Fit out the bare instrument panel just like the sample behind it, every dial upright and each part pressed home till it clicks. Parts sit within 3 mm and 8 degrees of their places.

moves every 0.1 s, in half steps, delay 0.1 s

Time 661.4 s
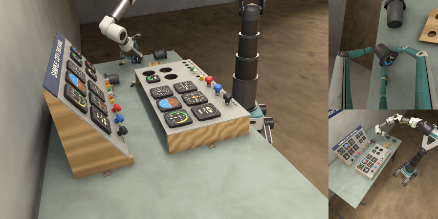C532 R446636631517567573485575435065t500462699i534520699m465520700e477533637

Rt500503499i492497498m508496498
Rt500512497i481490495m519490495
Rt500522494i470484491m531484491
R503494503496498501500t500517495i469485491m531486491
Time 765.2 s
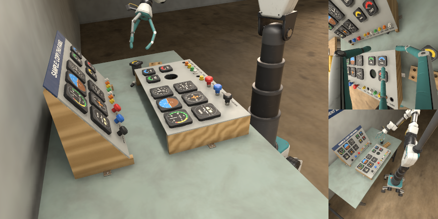C532 R463597551477576439527565571086t500451699i543525699m457525700e528480642

B455516579
B455516579
B456516578
B458516574
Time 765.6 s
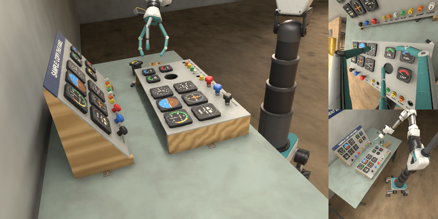C532 R483597522492576435509565575086t500451699i543525699m457525700e524481625

B461515568
B465513560
B471511552
B477509542
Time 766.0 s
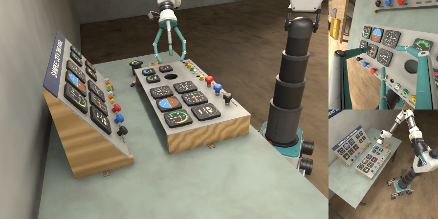C532 R505597502505576435495565575086t500451699i543525699m457525700e525481611

B483507531
B489505519
hold
hold
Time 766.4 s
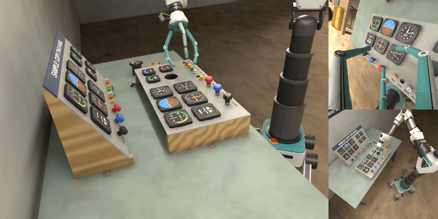C532 R514597495510576435489566575086t500451699i543525699m457525700e526481607

hold
hold
hold
hold
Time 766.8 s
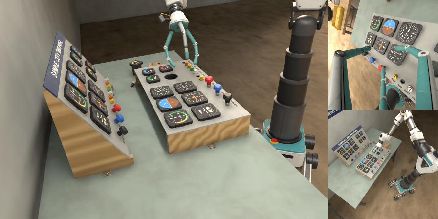C532 R514597495510575435489566575086t500451699i543525699m457525700e526481607

R504496501
hold
hold
R485504527507500502500
R464512554513500502500
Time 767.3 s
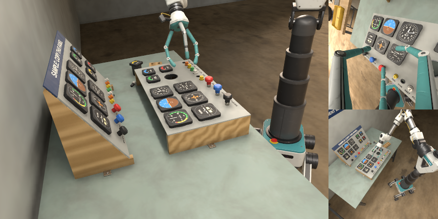C532 R514597496510576436489565575086t500451699i543525699m457525700e526480607

R440522586520500505500
R427526605524498503500
R419530615526498505500
R418530618526498505500
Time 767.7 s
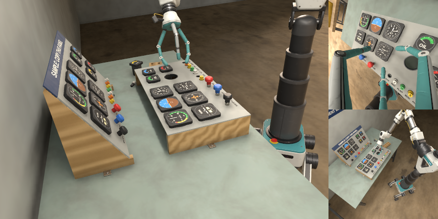C532 R502602511509583445487555582086t500451699i543525699m457525700e528473604

R427528607524500505500e498480463
R436522594522500504500e494486464
R443520583522500504500
R445520581520498505500
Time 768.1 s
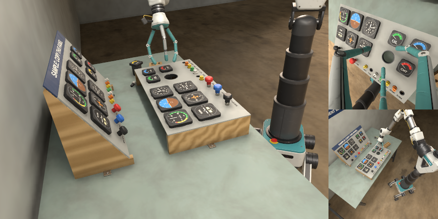C532 R490607528507590456486544589086t500451699i543525699m457525700e528469599

R437524589522498504500
R429528600524500505500
R433526599524500503500
R441524588522500504500
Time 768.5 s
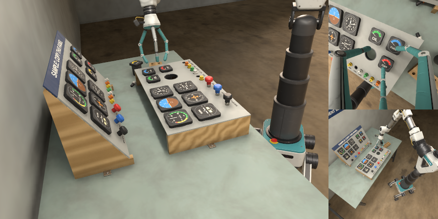C532 R479612544505595468484532593086t500451699i543525699m457525700e526471594

R445520583520500505500e482528474
R443522583520498505500e480534475
R436524594522498504500e476544474
R427530605526498505500e472556477
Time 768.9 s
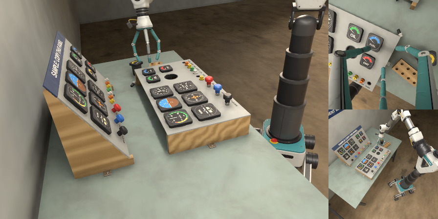C532 R469617558503598479483521596086t500451699i543525699m457525700e523474590

R421532613528500504500e471568479
R419532615529500506500e470576484
R430528602524500505500e474576489
R443522583520498505500e480568495
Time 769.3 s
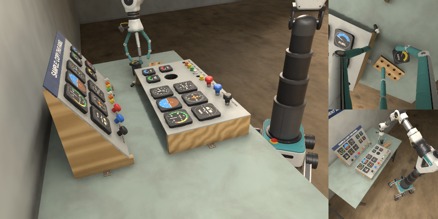C532 R455623577501600494482506598086t500451699i543525699m457525700e519483587

R464512556e485554500
R482504532507500502500e490538501
R494500514e494526502
R502498506502500501500e497522503
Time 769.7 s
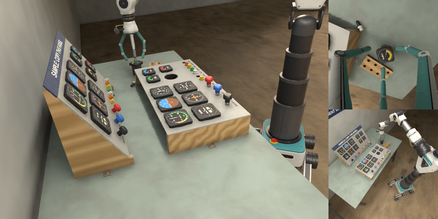C532 R450625585501600499482501598086t500451699i543525699m457525700e518488587

hold
hold
hold
R504496501
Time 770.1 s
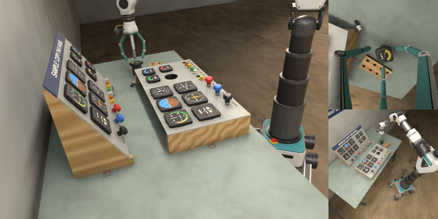C532 R450625585500600500482500598086t500451699i543525699m457525700e518488587

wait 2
R506516507
R507532510t500503500i498499500m502499500
R509534510500502500500t500508500i493496500m507496500
R506522507t500512500i490494500m510494500
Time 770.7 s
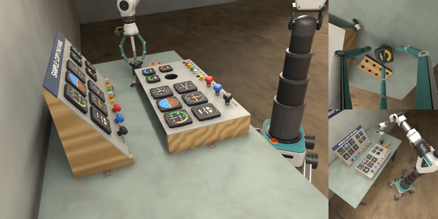C532 R450629586501600500482500598079t500455699i540523699m460523700e517492588

Rt500512500i490494500m510494500
Rt500512500i490494500m510494500
Rt500501500i495497500m501499500
Rt500509498i489493498m512492497
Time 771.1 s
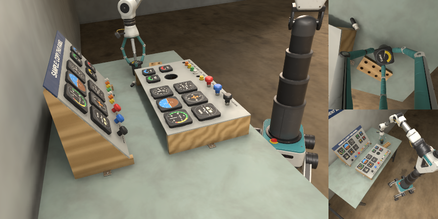C532 R450630586500600500483500598064t500462700i532519700m466521700e517493588

Rt500519495i477486493m524484493
R506492500t500526493i468481489m533479489
R515462495500496500500
R527424494501490502500i470482491
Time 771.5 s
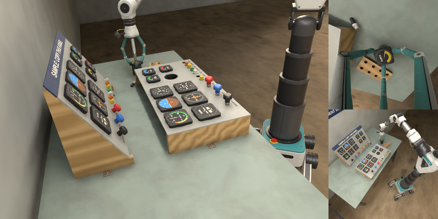C532 R451630586501600500482500598061t500464699i530518699m468521699e517492588

R554388486501482502500i470482490m531477489e530392487
R582370480500474500500e545368489
R604370470500466500500e555362490
R613378460500460500500e564372492
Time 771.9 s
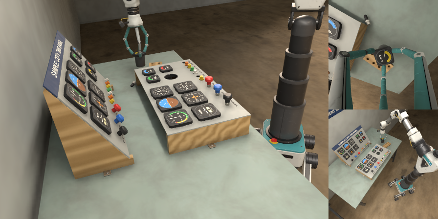C532 R461611583500600500470500595061t500464699i530518699m467521699e525470586

R613402444499458498500e559394489
R607426433499458498500e552420485
R591454427499462498500
R578476425499466498500
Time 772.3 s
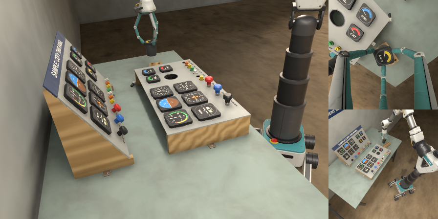C532 R478598573499600500449499586060t500463699i530518699m467520699e535452583

R577490413499464498500
R583496399499460498500m531476489
R586496395499460498500e509484452
R581496399499462498500
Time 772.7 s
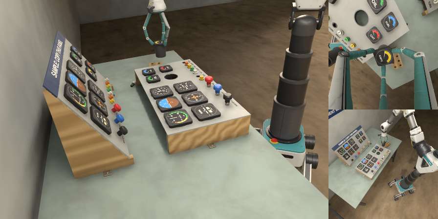C532 R491597558500600500432500573060t500463699i530518699m467520699e538448577

R573498408500466500500
R562502407500466500500i472483491
R544512393500466500500
R523526379499468498500
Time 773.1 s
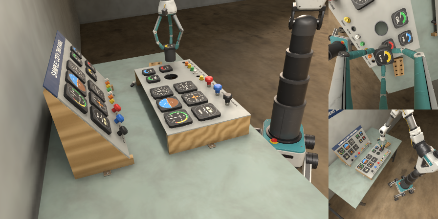C532 R501598542500600501419499558061t500463699i530518699m467520699e540446567

R501538389498474499500e459556445
R487546414498484499500e455564459
R485536450498492501500e465552479
R491520476498496501500
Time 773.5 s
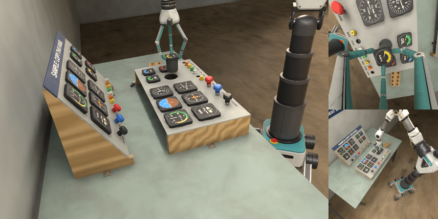C532 R500605526500600501412500548061t500463699i530518699m467520699e534454558

R497506490
R501500496i472482491m530476489
R504498499
hold
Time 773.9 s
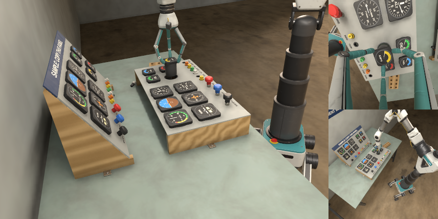C532 R499607524500600500412500547061t500463699i529518699m466519699e533455558

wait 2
R502510499501500502500t500538489i459474483m546469481
R501524496501502504500t500544486i452470478m553465475
R501540496t500544485i451470477m553465474
R501548498m553464474
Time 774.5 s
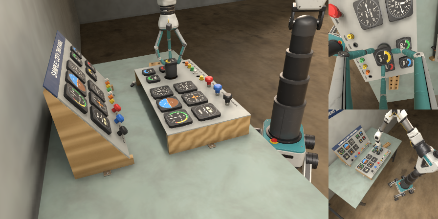C532 R499609524499600500412499548059t500463699i529517699m467519699e532458556

R502558501i452469477
R501566504
R502566501
R502562501
